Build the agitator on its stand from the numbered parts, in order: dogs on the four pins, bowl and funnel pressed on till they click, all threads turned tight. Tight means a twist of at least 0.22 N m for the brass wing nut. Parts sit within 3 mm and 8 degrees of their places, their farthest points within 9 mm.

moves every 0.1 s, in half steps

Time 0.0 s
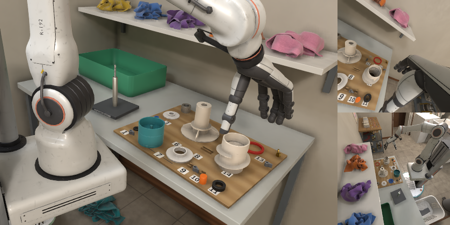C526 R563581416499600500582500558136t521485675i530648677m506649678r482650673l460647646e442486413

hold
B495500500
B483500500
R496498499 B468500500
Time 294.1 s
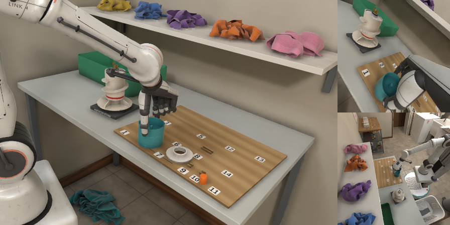C526 R499619472499600500532500595060t522510677i521620678m509562605r486557593l470556584e414511389

Rt501517499i502483499r500500496
Rt500517499m500500495r500500496l501501496
Rt500519499i501482499m500500495r500500496l501501496
Rr500501496
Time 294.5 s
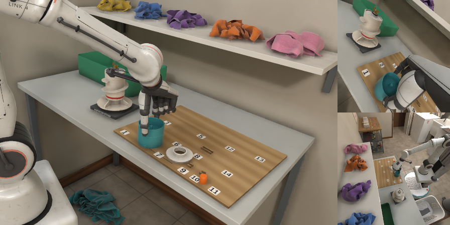C526 R499619472499600500532500595057t522511677i522618678m509561599r486557589l470556579e414511389

Rm500500496r500501496l500501497
Rm500500496r500501496l500501497
Rt501518499m500500496r500501496l500501497
R500496500m500501496r499501497l500501497
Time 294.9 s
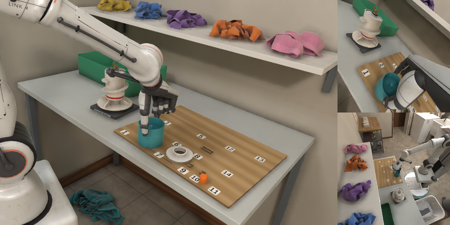C526 R499619472500600500532500595057t521511677i521618678m509561594r486558583l470558575e414511389

R500490500
R498482499m500502498r499502498l500501499
R498472499
R497452503m500501498r500502499
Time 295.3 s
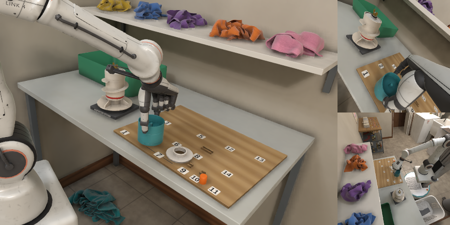C526 R499615472500600500532500595058t521512677i521619678m509563590r486560580l469559573e413511388

R495432509
R487416519
R478410530
R469412542
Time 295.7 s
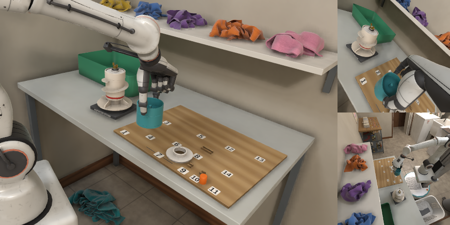C526 R496598476500600500532500595058t521512677i521619678m509564589r486560580l469559573e408511384

R463418552499500502500
R460428560
R458436566
R453442568
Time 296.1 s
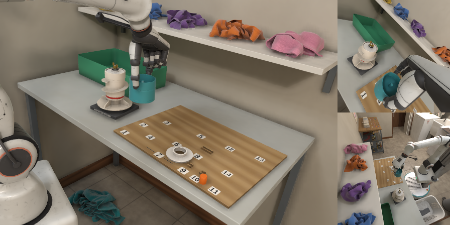C526 R488582489500600499533501594058t521512677i521619678m509564589r486560580l469559573e410511383

R450446571
R451452574
R450454575
R448456577
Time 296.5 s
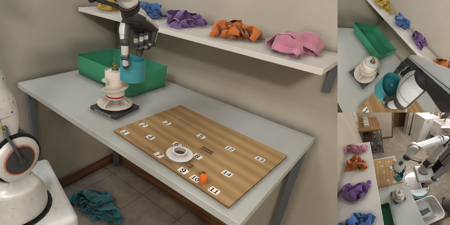C526 R478572504500600499533501594058t521512677i521619678m509564589r486560580l469559573e415511387

R448458577
R448464577
R447468578501498503500
R449480575
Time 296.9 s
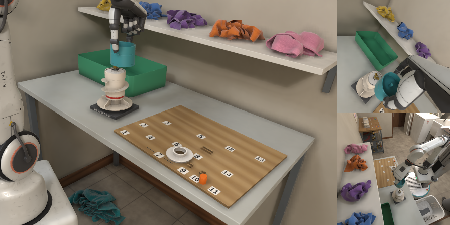C526 R467564521500600498533502595058t521512677i521619678m509564589r486560580l469559573e420511396

R453496568
R468514546
R482526525
R495522507
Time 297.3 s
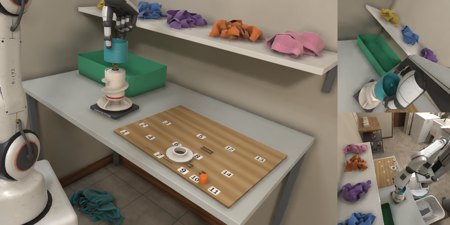C526 R458566535499600498532502595058t521512677i521619678m509564589r486560580l469559573e422512404

R498514499
R501506496
hold
hold
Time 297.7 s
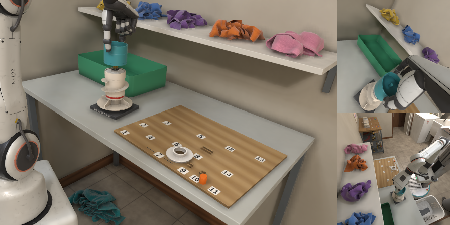C526 R457568535499600499532502595058t521512677i521619678m509564589r486560580l469559573e422512404

hold
hold
hold
hold
R500496496
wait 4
R501498498
hold
hold
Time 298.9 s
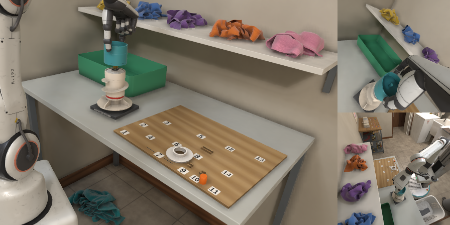C526 R457568535499600499532501595058t521512677i521619678m509564589r486560580l469559573e422511404

hold
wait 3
R499510497
R497522497
R497532497503502499500
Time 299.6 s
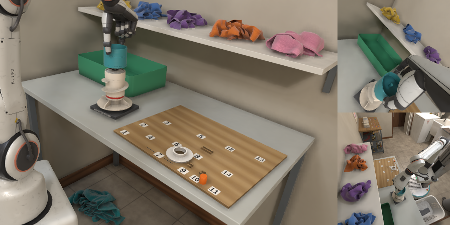C526 R457571535499600499532501595058t521512677i521619678m509564589r486560580l469559573e422511404

R497532497
R499526497
R501518498
R501512496
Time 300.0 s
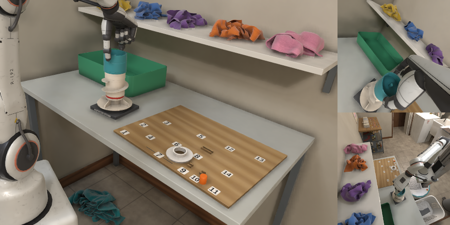C526 R457577535499600500533500594058t521512677i521619678m509564589r486560580l469559573e421511403

R500508496
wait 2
R501498498
hold
Rt500514499i501486499r500501499
Rt500505500i500495500
Rt500499500i500501500r500499500
Rt500499500i500501500r500499500
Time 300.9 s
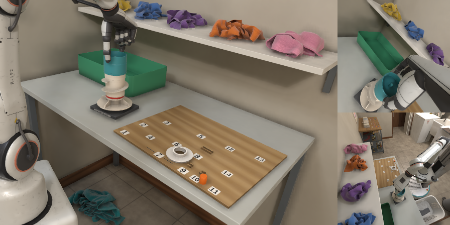C526 R457578535499600500533500594061t521510677i521620678m509564589r486560580l469559573e421511403

Rt500498500i500502500
Rt500499500
R499496497
R499490497
R501480498t500501500i500501500m500499505r500499502l500499502
R501472498m500499507l500500503
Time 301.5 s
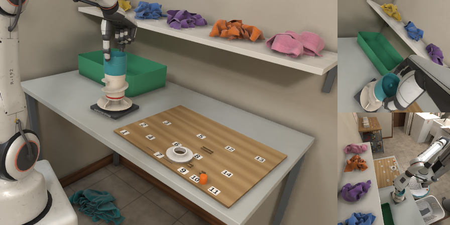C526 R457576535499600500533500594062t521509677i521622678m509563590r486560580l469559573e421511402

R501472498m500499507r500499503l500500504
R499478497m500499506r500499503l500500504
R501486498m500499507r500499509l501497505
R501494496i500501500m500500506l501498503
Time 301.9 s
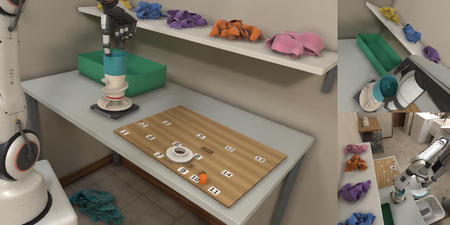C526 R457572535499600500533500594061t521509677i521622678m509561600r486558586l469558579e421511403

R501496496m500500505r500499506l500500502
Rr500500503l500500502
Rm500500502r500500502l500500502
Rt500503500i500498500l501498504
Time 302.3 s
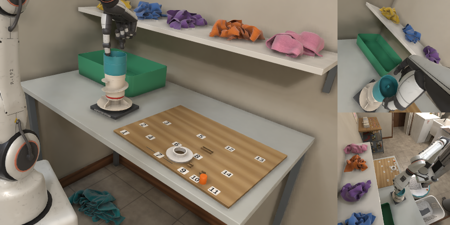C526 R457571535499600500533500594062t521509677i521623678m509561605r486557593l469557582e421511403

Rt500508500i500493500
R500500496t500511500i500489500r500500501
Rt500505500i501496500r499500500l501500500
R500500496t501519498i502483498m500500497r500500497l501501497
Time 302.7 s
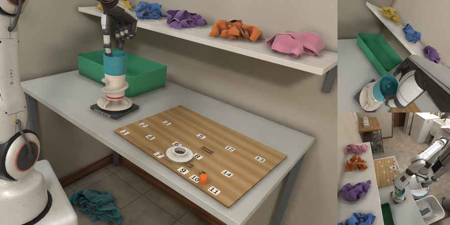C526 R457572535499600500533500594048t521519677i521614678m509562605r486557594l470555585e421511402

Rt500502500i500498500m500500501r499500500l501500500
R500502496t500510499i500489499m500500499r500500499l500500499
Rt499493501i499506501m500500502r500500502l500500502
R500502496l500500501
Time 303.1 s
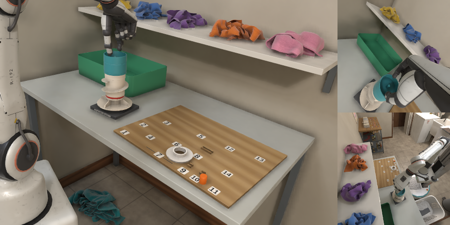C526 R457572534499600500533500594035t521527676i522605678m509562604r486557593l470556584e421511402

R500506496
R501514496
R501520498
R501528496
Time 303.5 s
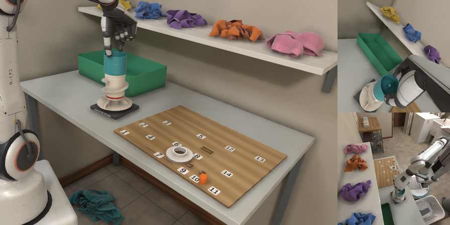C526 R457573534500600501533499594045t521521677i521612678m509562606r486557594l470555585e421511401

R500536496
R500540496t501501500i501499500
R501540498i501498500
Rt501504500i501498500
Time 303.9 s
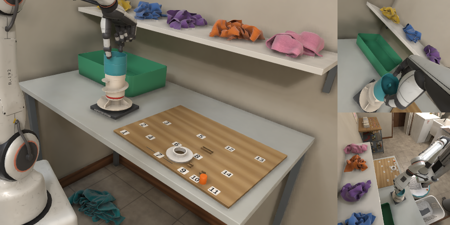C526 R457575534500600502533498594048t521519676i521614678m509562606r486557594l470555585e421511401

Rt501510500i501493500m500500498r500500498l501500499
R501534498m500500496r500500496l501501497
R501522498m500500496
R501506498i501493500m500500497r500501497l500501497
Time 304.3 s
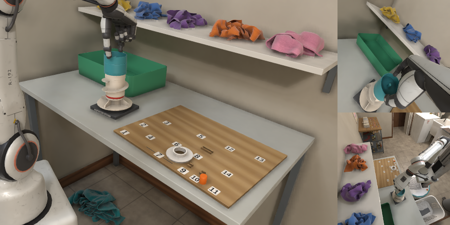C526 R457574534500600502533499594047t521520677i521614678m509562602r486557590l470556582e421511401

R501492498m500500498
R501482498t501508499
R501484498m500500498r500500499
Rt500494500i500503500m500500505r500499504l500498504
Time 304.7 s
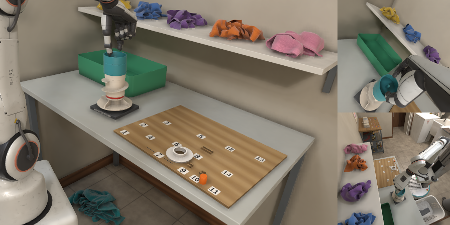C526 R457572534499600500533500594035t522528676i522607678m509562600r486558589l470557580e421511402

Ri499504500
Rl500500503
Rr500500502l501500501
hold
R501494496t499506500i500496500
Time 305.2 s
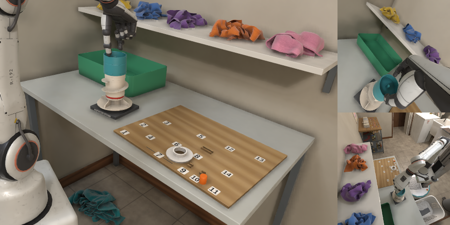C526 R457572534499600500533500594044t522521676i521611678m509562605r486557594l470555585e421511402

R501484496t499512500i500491500
R511476489t500513500i500488500
R533478474t500511500i500489500
R557488457t501500500i500499500
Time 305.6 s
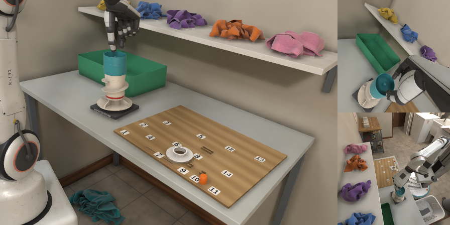C526 R462568531499600500533500594023t521536677i521599678m509562605r486557594l470555585e421511401

R574508444500502500500t501511498i502488498m500500498r500500498l500501498
R581524438500504500500t500501500i500497500m500500501r499500500l500501500
R582534435500504500500t499502500i499497500m500500501
R577536431500504500500t500502500i500498500l500500501
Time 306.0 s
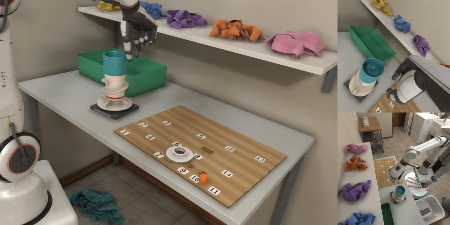C526 R479573518499600501535500594018t521538676i522595678m509561605r485557594l470556585e420511395

R574538427498504499500t501519495i502481495m500501497r500501497l500500497
R570538426499504497500t500501500i500499500m500501500r501500500l501499500
R569538425499504497500t500506499i500494499m500500499r500500499l501500499
R565538422498504499500t499490503i498510503m500500502r500500502l501500502
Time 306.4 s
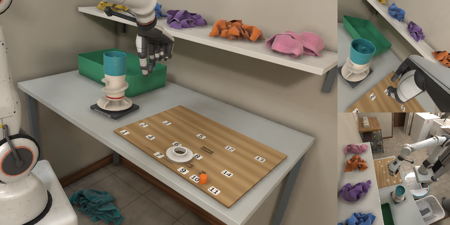C526 R494582501499600501537500593006t522547675i522586676m509562604r486557593l470556583e418510392

R566538420498506499500l500500501
R564540419r500500501
R561540418499504497500i500502500
R561538418499504497500
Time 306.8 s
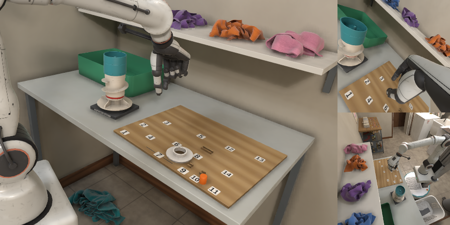C526 R508591484499600501540499591016t521540677i522593678m509562605r486557594l470555585e417510391

R559538417498504499500
R559540417496504499500
R558540415496506499500
R555538416
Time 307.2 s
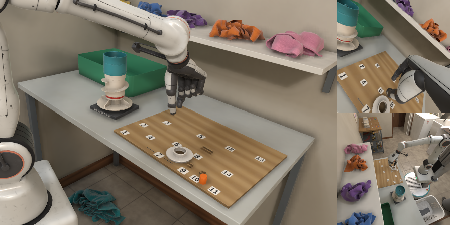C526 R521600466499600501543500590017t521540677i522593678m509562605r486557594l470555585e419511392

R552538413498504499500
R549538414498504499500
R548538411498504499500
R544538410498504499500
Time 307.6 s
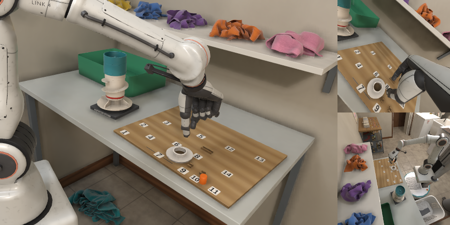C526 R532608446499600501546499589017t521540677i522593678m509562605r486557594l470555585e425511393

R539538406498504499500
R535538406498504499500
R531540411496504499500
R525540422
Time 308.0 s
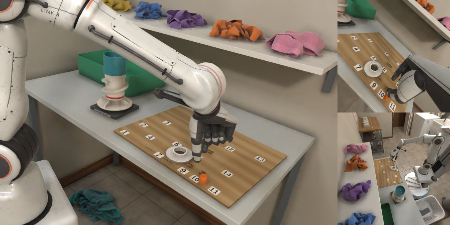C526 R539617427500600501548499588017t521540677i522593678m509562605r486557594l470555585e432512392

R518536441
R511530464
R506522485
R500514496
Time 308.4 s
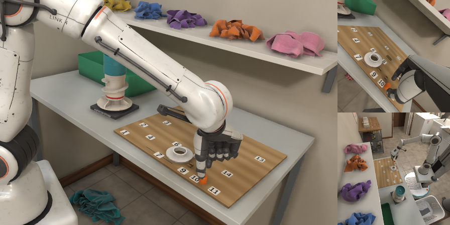C526 R542623420500600500548500588017t521540677i522593678m509562605r486557594l470555585e438513390

R498506499
hold
hold
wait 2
R497498501
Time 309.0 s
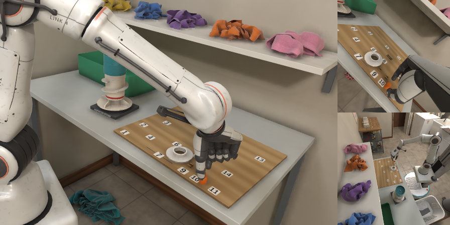C526 R541624420500600500548500588017t521540677i522593678m509562605r486557594l470555585e438513390

R497498503
hold
hold
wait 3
R500508500
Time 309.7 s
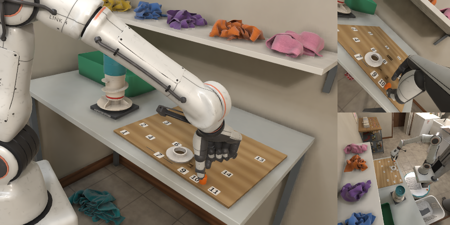C526 R541624420500600500548500588017t521540677i522593678m509562605r486557594l470555585e438513391

R502518501502500501500
R502526501
R500528500
R498522499
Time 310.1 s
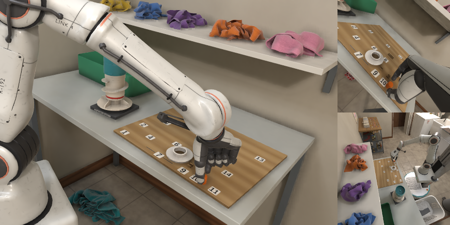C526 R542629420499600500548500588017t521540677i522593678m509562605r486557594l470555585e441514390

R498510499
R498502499
hold
hold
hold
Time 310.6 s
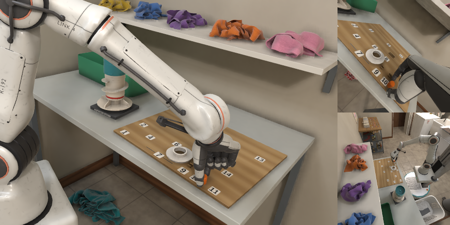C526 R541631420499600500548500588017t521540677i522593678m509562605r486557594l470555585e441514390

Rt500507500i500496500
Rt500512500i500490500
Rt500504500i500495500
Rt501505499i501496499m500500499r500500499l501500499
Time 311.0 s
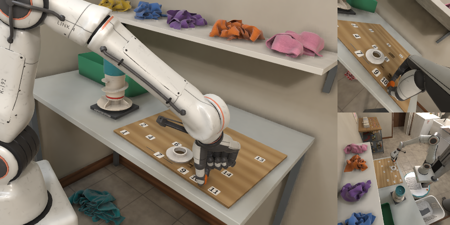C526 R541631420499600500548500588007t521546677i522587678m509562605r486557594l470555585e441514390

Rt501508497i501493497m500499495r500500496l501501496
Rt501512496i501491497
Rt501510497m500500495r500500496l501501496
Rm500500495r500500496l501501496
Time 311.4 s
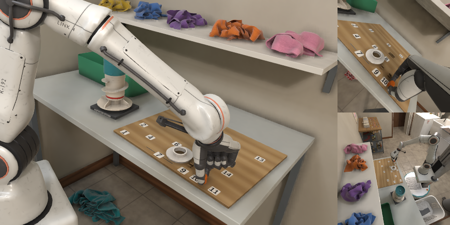C526 R541631420499600500548500588004t521548676i522586677m509562600r486557589l470557580e441514390

Rr500500496
Rm500500496r500501496l500501497
Rm500500496r500501496l500501497
R500498500
